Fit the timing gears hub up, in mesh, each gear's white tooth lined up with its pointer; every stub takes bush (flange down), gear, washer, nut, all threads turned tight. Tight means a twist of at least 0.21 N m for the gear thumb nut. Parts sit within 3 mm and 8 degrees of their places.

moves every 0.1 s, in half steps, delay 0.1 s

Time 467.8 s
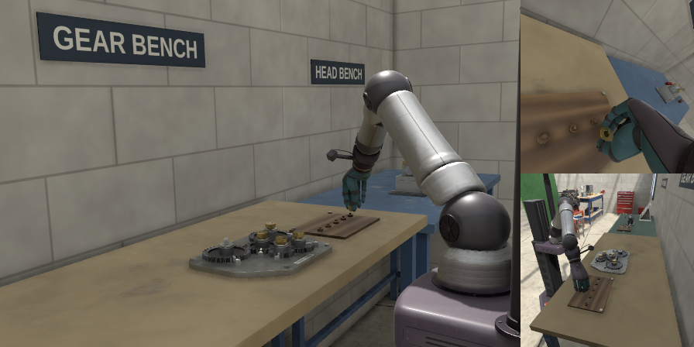C508 R565582640500600500483500599020t516529625i521564625m503564626r488557622l473560609e567497531

R398484404500464500500e495452438
R398484404500464500500e499456442
R400484403500464500500t500513496e501460445
R400484403498464500500t500512497e502466447
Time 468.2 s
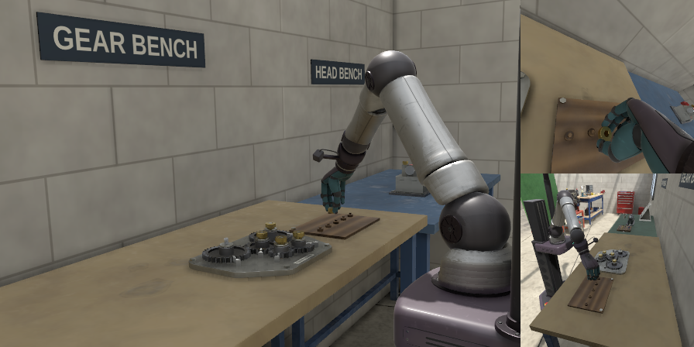C508 R548580624500600501463499593020t516529625i521564625m503564626r488557622l473560609e566488521

R400484403498464500500e502470449
R400484403498464500500e500474454
R400484403500464500500e501476456
R400484403500464500500e499478458
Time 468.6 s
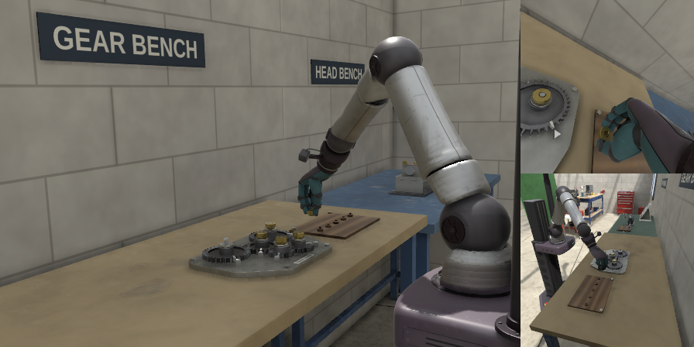C508 R531577608500600500445500583020t515529625i521564625m503564626r488557622l473560609e567483512

R400484403500464502500e497482462
R400484403498464502500
R400484403498464500500
R400484403500464500500
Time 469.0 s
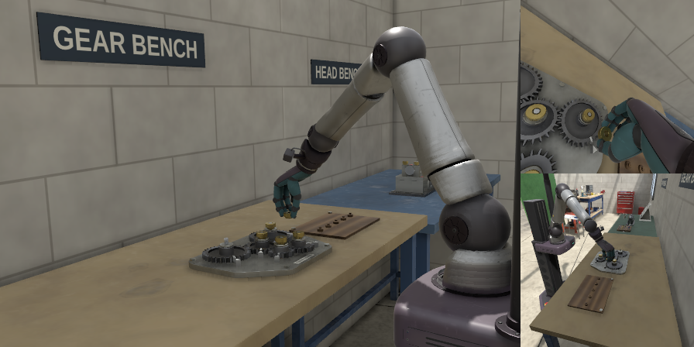C508 R513575592500600501429499570020t515529625i521564625m503563626r488557622l473560609e566479505

R400484403500464500500
R400484403500464500500
R402484405500466500500
R402486407500470500500
